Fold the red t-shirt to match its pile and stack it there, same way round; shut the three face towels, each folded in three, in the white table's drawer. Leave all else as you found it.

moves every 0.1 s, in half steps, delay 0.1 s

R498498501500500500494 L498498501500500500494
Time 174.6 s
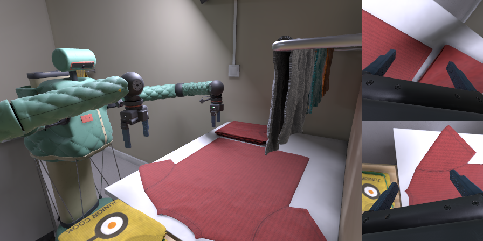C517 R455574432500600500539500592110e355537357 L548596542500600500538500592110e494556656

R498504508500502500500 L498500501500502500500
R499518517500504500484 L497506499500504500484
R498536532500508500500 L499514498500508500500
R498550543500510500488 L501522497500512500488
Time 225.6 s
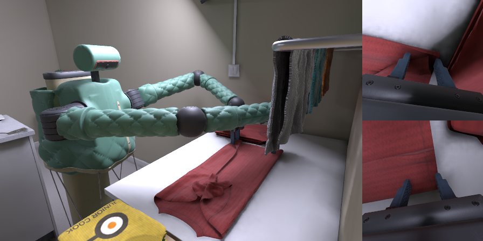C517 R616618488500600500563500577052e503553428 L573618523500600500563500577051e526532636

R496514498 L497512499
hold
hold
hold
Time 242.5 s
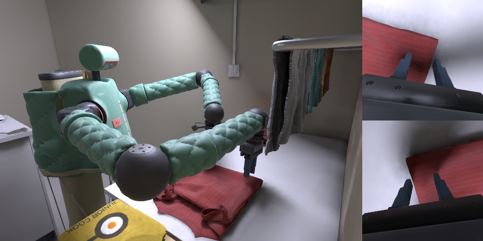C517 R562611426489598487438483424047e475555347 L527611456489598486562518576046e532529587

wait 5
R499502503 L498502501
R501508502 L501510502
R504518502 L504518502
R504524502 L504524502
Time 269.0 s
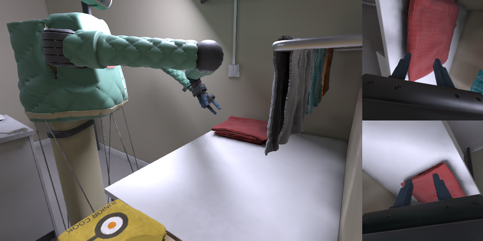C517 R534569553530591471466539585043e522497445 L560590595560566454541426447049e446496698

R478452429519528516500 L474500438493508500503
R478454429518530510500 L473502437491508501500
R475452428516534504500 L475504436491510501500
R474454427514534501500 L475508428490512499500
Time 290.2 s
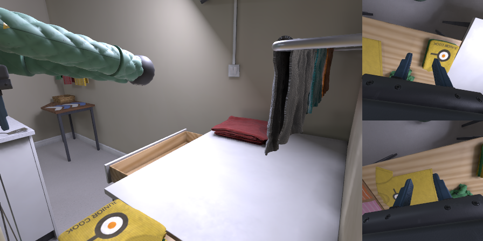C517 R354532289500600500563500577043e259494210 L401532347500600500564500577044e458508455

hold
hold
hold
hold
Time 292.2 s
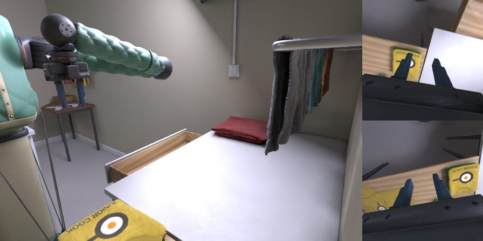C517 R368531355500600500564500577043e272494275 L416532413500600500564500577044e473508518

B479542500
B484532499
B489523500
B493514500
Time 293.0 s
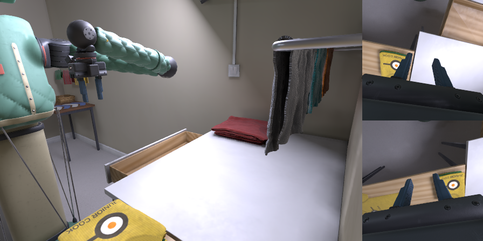C517 R373532372500600500563500577043e277494293 L420532430500600501564499577044e478508536

B502530508
B502538511
B502545513
B502550514
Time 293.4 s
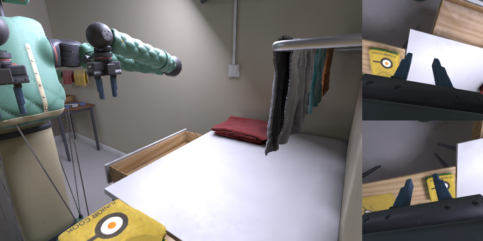C517 R386531385500600500561500579043e291494301 L432532444500600500561500579044e485508551

B503554515
B503559517
B503561518
B502561518
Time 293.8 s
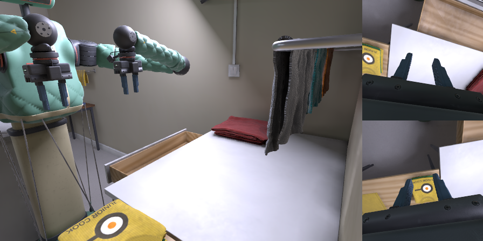C517 R405532406500600500558500582043e313494318 L448532467500600501558499582044e497508575

B502561518
B503560518
B503555516
B502552515
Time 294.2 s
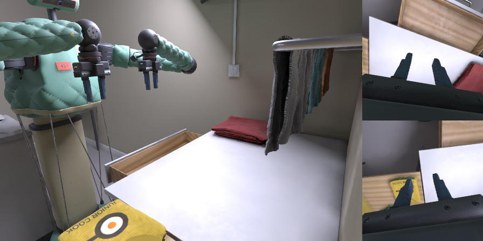C517 R426531432500600500553500585043e338494338 L466532495500600500554500584044e508508604

B502546513
B502540512
B502534510
B501525508
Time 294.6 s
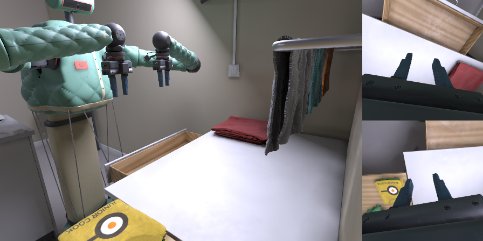C517 R441531451500600500550500587043e357494355 L478532515500600500550500586044e517508627

B501517505
B500509503
hold
hold
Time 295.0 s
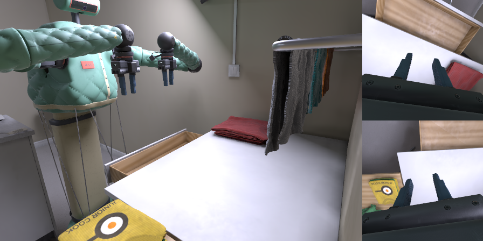C517 R445531457500600500549500587043e364494362 L482532523500600500549500587044e520508636

hold
hold
hold
R499498503 L500500504
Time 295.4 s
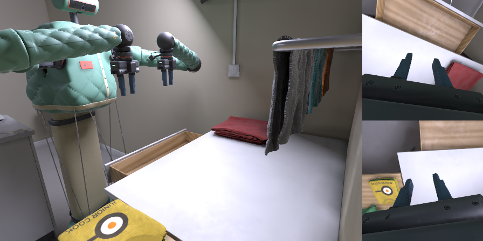C517 R445532457500600500549500587043e365494362 L482532522500600500549500587044e520508637

R498506501e503514501 L499506503e501514497
R497520502e503526501 L496518500e500526496
R497534502e504538502 L496532500e500538496
R498542501e503546501 L497542499e499544498
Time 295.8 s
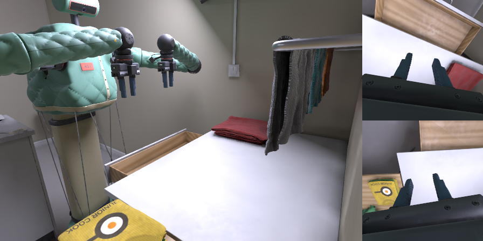C517 R445535457500600500549500587043e365496362 L481535522500600500549500587044e520510637

R498546501e503550501 L498548501e499548498
R498542501e503548501 L498542501e501546497
R498542501e503548501 L498542501e501548497
R497542502e503550501 L498542501e501550497
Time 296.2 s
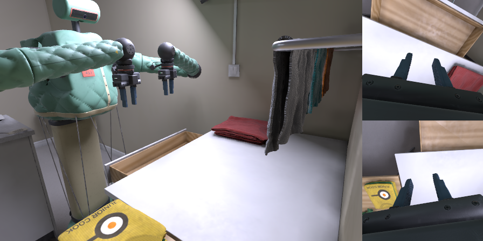C517 R445545457500600500549500587043e364505362 L481545522500600500549500587044e519519638

R498542501e503550501 L498542501e501550497
R498542501e504550502 L498542501e501550497
R498544501e504552502 L498544501e500552496
R498542501e504550502 L498542501e500550496
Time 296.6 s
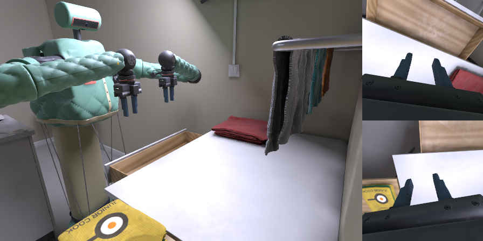C517 R445554457500600500549500587043e364514362 L482555522500600500549500587044e519528638

R498542501e503548501 L498540501e501546497
R497542502e503550501 L497542502e501548497
R497540502e505548501 L498538501e500548496
R498532501e505542501 L498532501e501544495
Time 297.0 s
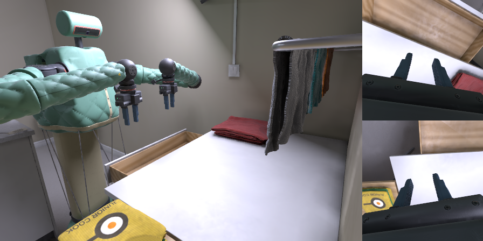C517 R445564457500600500549500587043e364524362 L481564522500600500549500587044e519538638

R499520503e505532501 L498520501e501534495
hold
R498498501
L497500502
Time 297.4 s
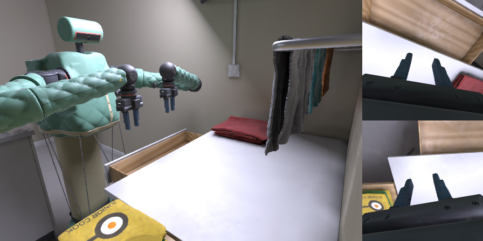C517 R445567457500600500549500587043e365530362 L482567522500600500549500587044e520544637

hold
hold
R509500492496496498500 L508498486499506494500e507482489
R519498481490492495500 L518498472498512489500e512458477
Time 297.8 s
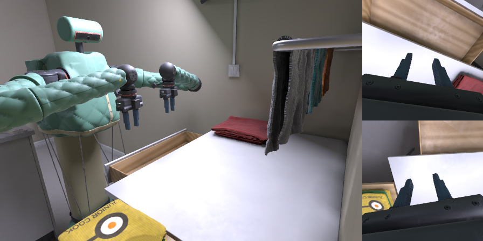C517 R445568456500600500549500587043e364530362 L482568522500600500549500587044e520544637

R531498467484486489500 L530496454498520480500e518440468
R540498457480480486503 L539496444497526476500e517446459
R544498453477478486500 L542496437496528474500e514470450
R546496453477478486500 L542498437496528474500e511490449
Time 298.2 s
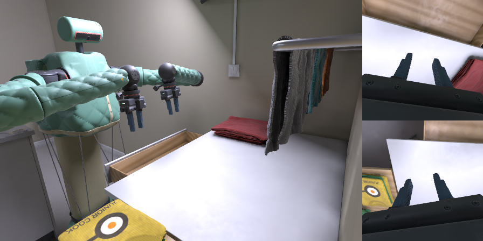C517 R452568449508599488539507592046e365529362 L489568512514599498562493578044e523533631

R544496457477480486500 L542498442493528474500
R542498458477480486500 L540498443493528474500
R543496460477480486500 L540496443495528473500
R543496460477478486500 L539496444495528473503
